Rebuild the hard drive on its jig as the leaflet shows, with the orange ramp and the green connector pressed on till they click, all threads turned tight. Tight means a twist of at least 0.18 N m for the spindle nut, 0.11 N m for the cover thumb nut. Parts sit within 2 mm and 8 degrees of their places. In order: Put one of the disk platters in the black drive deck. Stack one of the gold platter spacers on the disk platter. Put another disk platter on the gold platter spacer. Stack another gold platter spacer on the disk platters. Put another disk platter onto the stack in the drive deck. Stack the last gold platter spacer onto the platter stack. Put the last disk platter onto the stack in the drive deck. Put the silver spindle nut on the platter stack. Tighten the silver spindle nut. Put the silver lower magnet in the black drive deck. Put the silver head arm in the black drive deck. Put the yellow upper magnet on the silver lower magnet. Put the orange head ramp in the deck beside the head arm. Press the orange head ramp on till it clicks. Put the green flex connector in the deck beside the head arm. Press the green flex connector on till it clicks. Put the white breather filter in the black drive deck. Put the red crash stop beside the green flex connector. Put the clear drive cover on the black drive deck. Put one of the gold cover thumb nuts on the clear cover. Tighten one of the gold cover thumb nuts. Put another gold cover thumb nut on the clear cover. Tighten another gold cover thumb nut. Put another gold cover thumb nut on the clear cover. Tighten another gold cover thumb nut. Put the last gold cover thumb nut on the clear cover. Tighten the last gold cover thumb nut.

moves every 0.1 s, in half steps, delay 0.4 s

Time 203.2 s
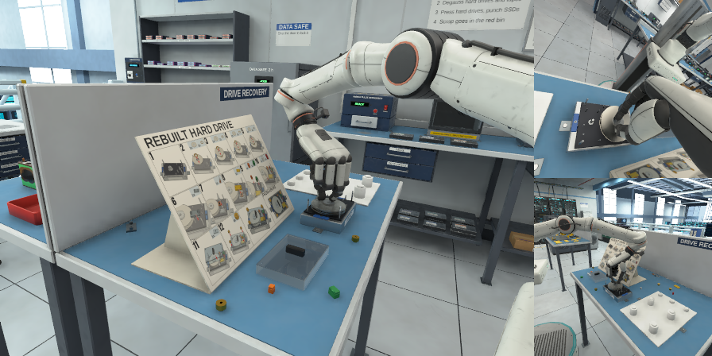C518 R542580453504600498557496418003t514544676i530576676m509562605r486557594l470556584e560497386

R500494496501400498500t502501500
R502494497501402498500
R502496497503402499500
R504496498503404499500
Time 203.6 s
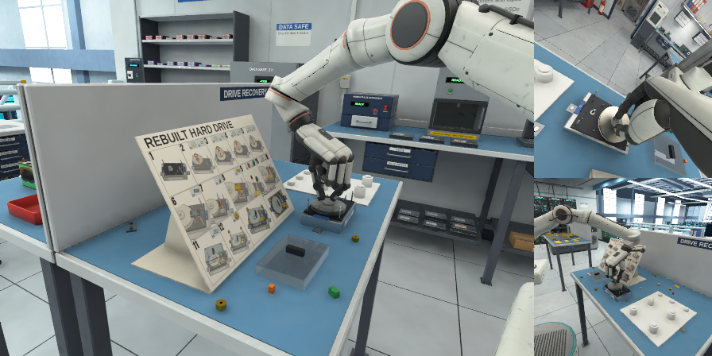C518 R543579453503600499590497456000t520547676i530576677m509562605r486557594l470556584e557482378

R504496498503404499500
R504496498502406501500
R504496498502406501500
R504496498502406501500
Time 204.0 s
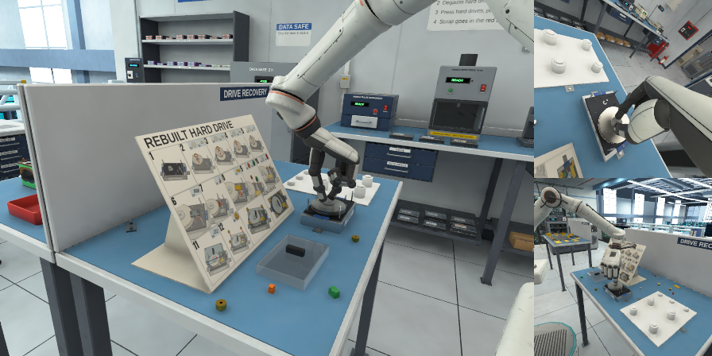C518 R543579453503600501596497529000t521548676i530576677m509562605r486557594l470556584e560462363

R504498498502418501500
R502508497502452501500
R501514498501492503500
R500512500501540503500
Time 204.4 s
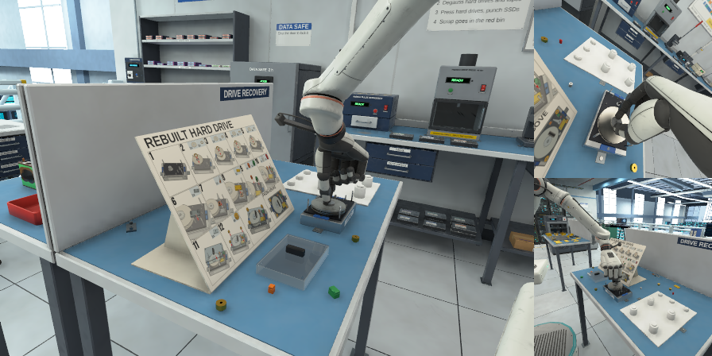C518 R544579453501600502552497585000t521548676i530576677m509562605r486557594l470556584e571449352

R499512497500576500500i500501500
R499512497499592497500t500501501
R498512496498596499500t501502501
R498510496498598499500t503503500
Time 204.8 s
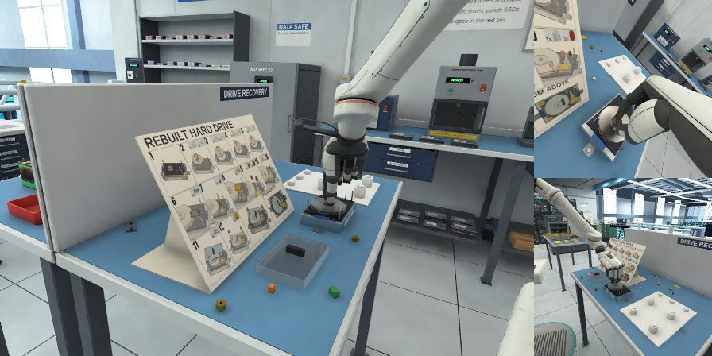C518 R544580453500600503518497598000t521548676i530575676m509562605r486557594l470556584e576446349

R499512497497600498500t505501501
R497512498497600498500t506498501
R498512499497602498500
R497512501498600499500
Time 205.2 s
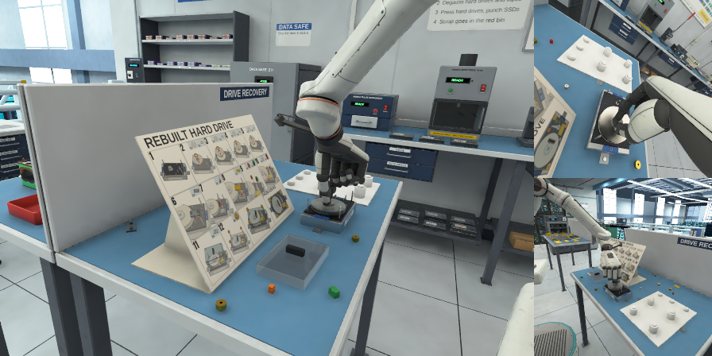C518 R544580453501600503578498562000t519550677i530574675m509562605r486557594l470556584e564456358

R499512502497602501500t499496499
R499512502497602501500t499493500
R500512500497600501500t496493500
R501510498498590503500t498497500
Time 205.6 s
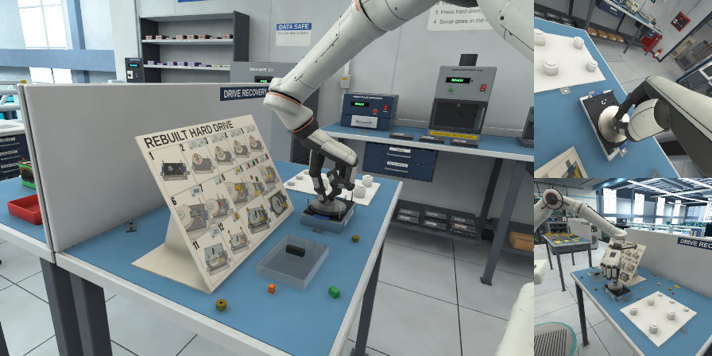C518 R543580452503600502600497501000t522551677i530575676m509562605r486557594l470556584e558469369

R501510498498552503500t500502500i500502501
Rt501504500
R498508496498502503500t501504500
Rt501504500
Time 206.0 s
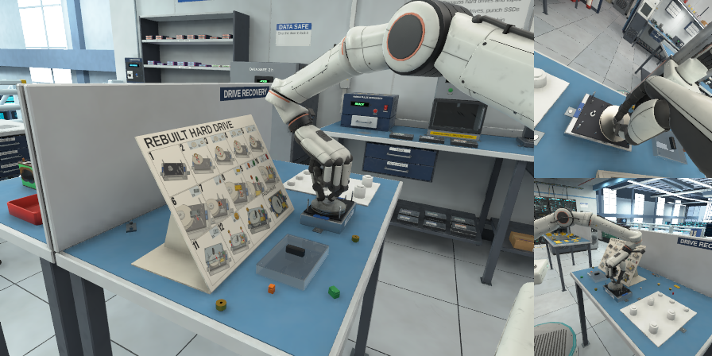C518 R543581453505600499567496426001t520544677i530572674m509562605r486557594l470556584e559496385

R498506496t501478499i494530504
R499496494t501480499i492535504m500500497r500500497l500500498
R499484494t501483499m500500496r500500496l500501497
R500474496t501497499i497513500m500500495r500500496l500500496
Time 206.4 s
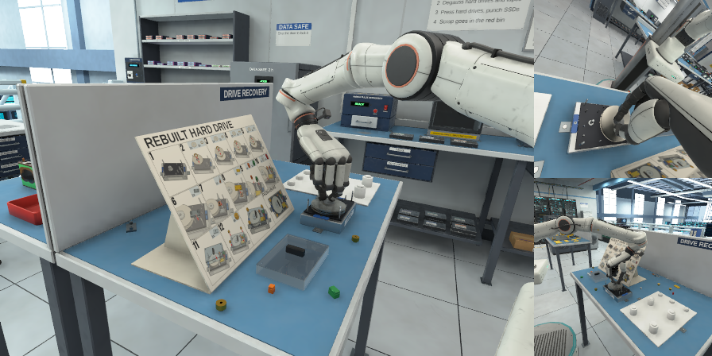C518 R543581453503600498556497417000t520547677i530571674m509562605r486557594l470556584e560498387

R501470498500490500500t501501499i500500499m500500495r500500496l501501497
R502488497500460500500t500494498i499504494m500500504r500500504l501499503
R503506495498432499500t500498491i500499484
R501512494498420499500t500503482i500499484r500500504l500499504
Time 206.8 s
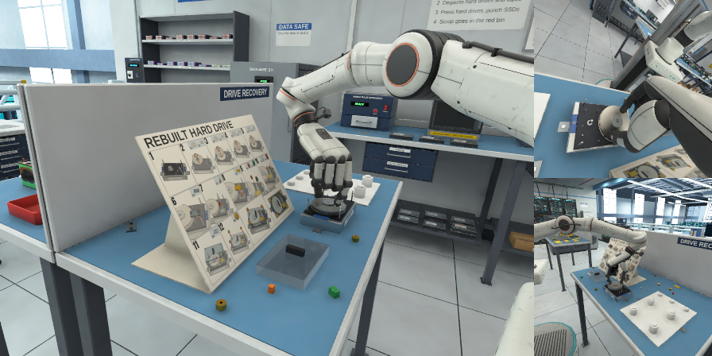C518 R542579453503600498556496417033t521528676i522603678m509562603r486557592l470556582e560498387

R502512497501418498500i501499491
R502512497501416498500i501499495
R499510494501428498500t501503495i501496495
R499504494501460498500t500500499i500499498
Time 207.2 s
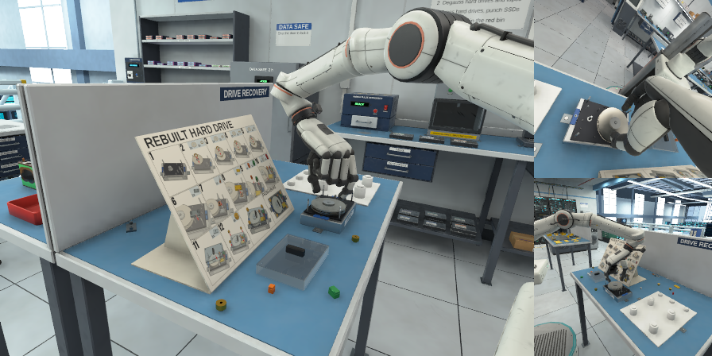C518 R543577453503600497577496436036t522526673i522605670m509562604r486557593l470555583e558489382

hold
R500498500500498500500t500498501
hold
hold
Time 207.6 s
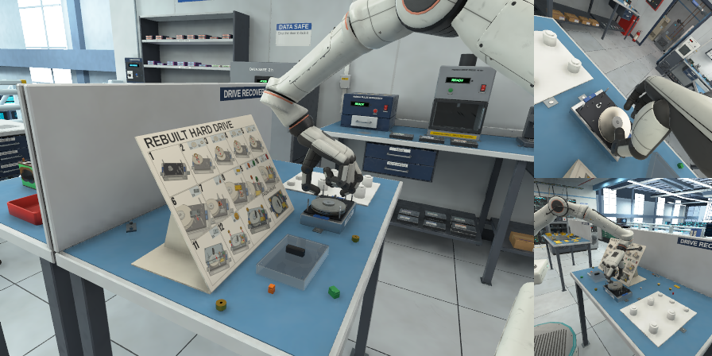C518 R543580453504600499599496489029t523531657i523602658m509562605r486557594l470555584e557474372

R502502497t500501498i500499498
R502504497502500501500t501505498i501495498
R502510497
R502516497i501496500
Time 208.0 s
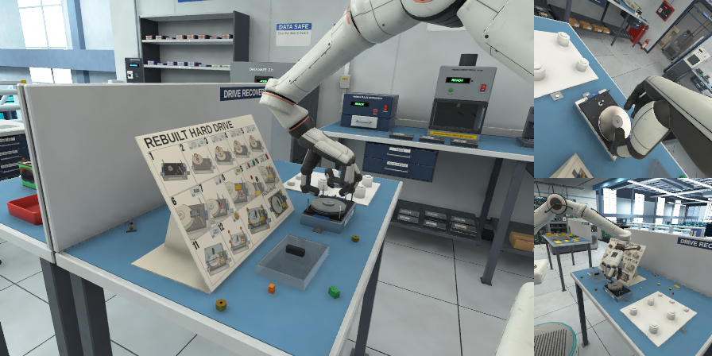C518 R543580453505600499600495495030t523530656i523602658m509562605r486557594l470555584e557472371

R501518498t500502500i500496500
R501516498i500499500
R501512498t500505499i500496499m500500498r500500498l500501499
R501510498t500501500i500499500m499500500r500501500l501500500
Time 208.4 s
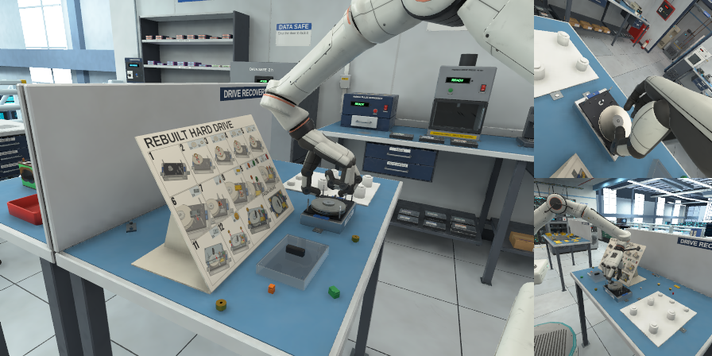C518 R543581452504600500600496495025t524534655i524598656m509562605r486557594l470555584e557472371

Rt501503499i501495499m500500499r500500499l501500499
Rt501500500i500501500m500500501r500500501l500500501
Rt500502499i500497499r499500500l500501500
Rt500500501i500502501m500500501r500500501l500500501
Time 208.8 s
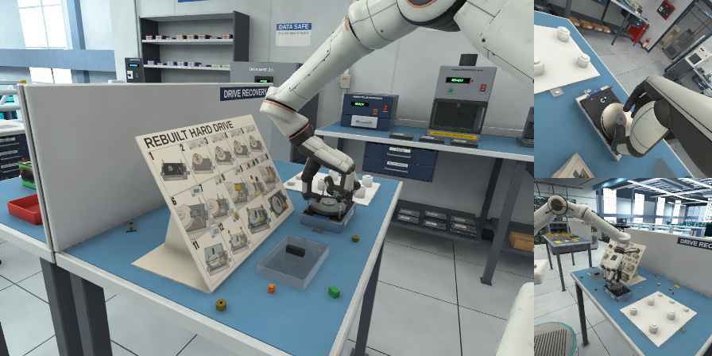C518 R543585452504600500600496495020t523537654i524595656m509562605r486557593l470555584e556474371

hold
hold
Rt500503500i500497500
Rt500505500i500495500
Ri500495500
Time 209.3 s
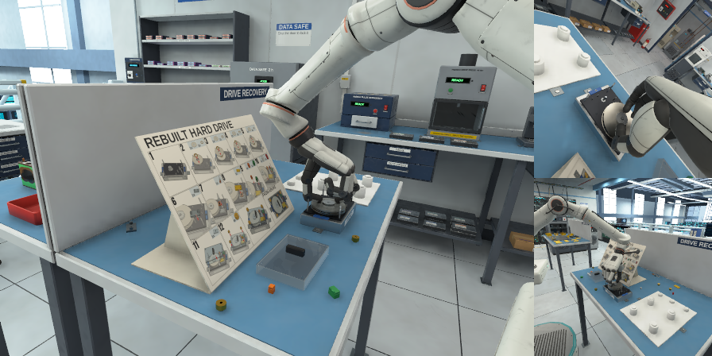C518 R543586452504600500600496495017t524539654i524593656m509562605r486557594l470556584e556474372

Rt500503500i500495500
Rt500497500i501495500
Rt501501499i501496498r500500499
Rm500500498r500500498l500500498
Rt500504499i500495498m500500497r500501497l500500497
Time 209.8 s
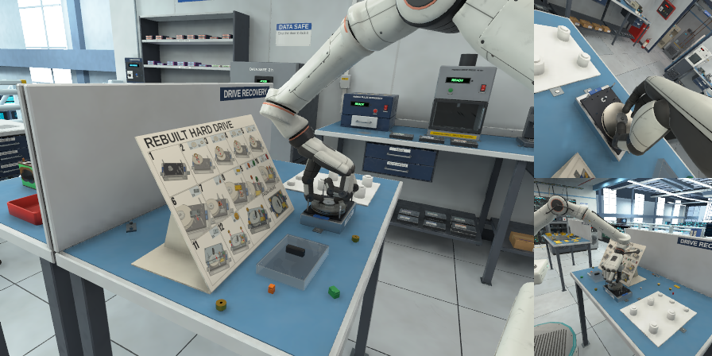C518 R543586452504600500600496495011t524543655i525590657m509562605r486557594l470555585e556474372

Rt500504499m500500496r500501497
R501500498500512500500t500505499i501494498m500500497r500501497l501501498
R499500497500524500500t501505498i501493497m500500498l501501498
R498500499500532500500t501506498m500500498r500500498
R500500500500534500500i501492497m500500498r500500498l500500498
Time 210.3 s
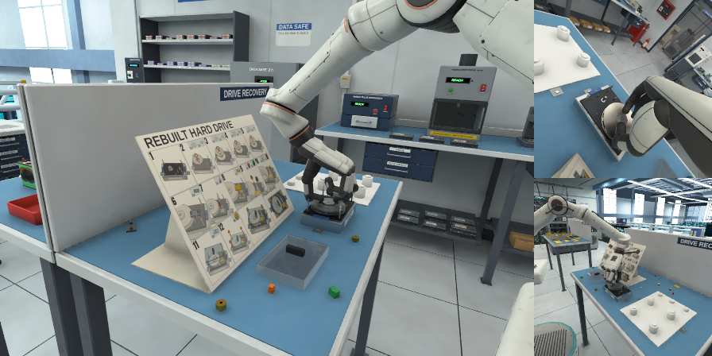C518 R543586452504600500600496495011t524543654i525588657m509562603r486557591l469556582e556474372

R500500500500534500500t501507497
R500500500500532500500i502491496m500500499r499500498
R500500500499528502500
R500500500499524502500t502508497i502490496m500500498l501501499
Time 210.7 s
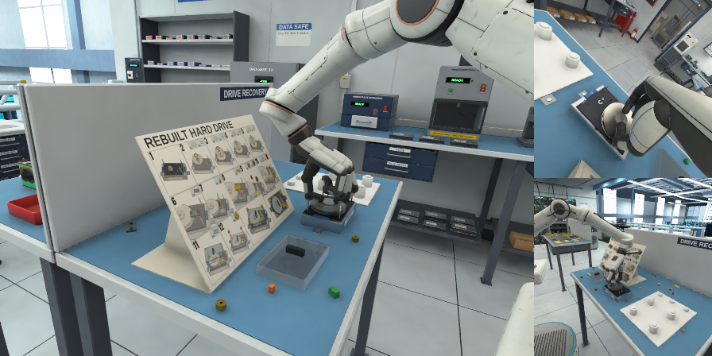C518 R543586452505600499597495477010t524543655i525588657m509562600r486558589l470556580e556478374

R500500500500514500500
Rt502510496i502489495r500501499
hold
Rt502511495i502487494m500501499r500501498l500500499
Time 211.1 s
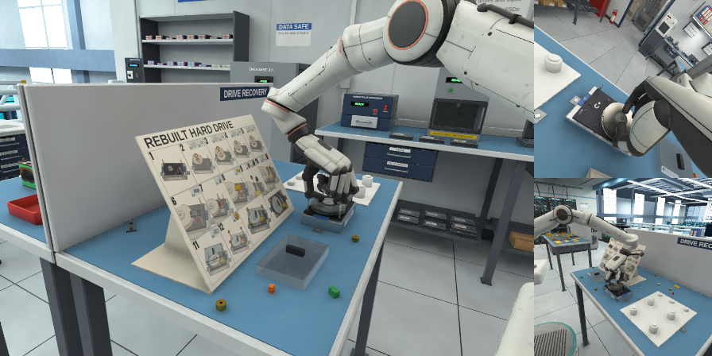C518 R543586452504600498589495455010t524543655i525588657m509562598r486558587l469556579e556485379

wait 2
R500500500499520502500t502513495i502486493m500500499r500500499l501500499
R500500500499540502500
R500500500500542500500t502514494i502485493m500500498r500501498
R500500500502536501500i503484492l500501499
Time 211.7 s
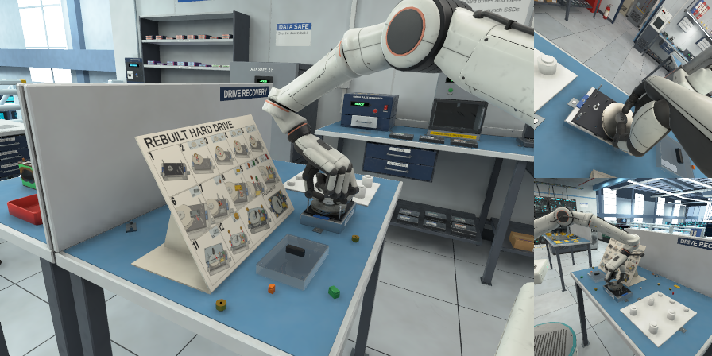C518 R543586452505600498588495452011t524543654i525588657m509563596r486559585l469557577e556487380

R500500500502520501500
R501500498499508502500t502515493i503483491m500500499l500500499
hold
Rt503517493i504482491m500500499r500500499l501500499
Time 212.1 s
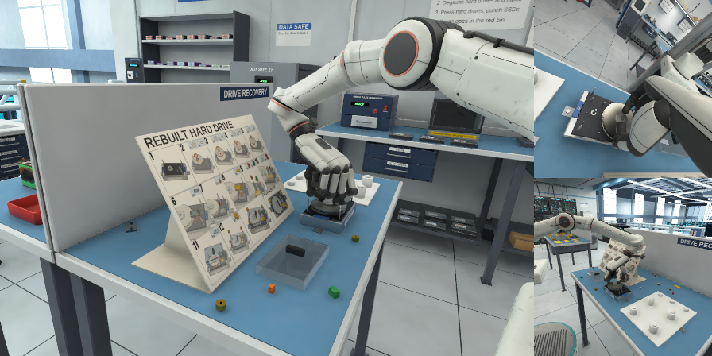C518 R543586452504600497573495432011t524544655i525589657m509563594r486559584l470557576e557494384

hold
Rt503518492i504481490m500500498r500501498l501501499
hold
Rt503519491i503480489
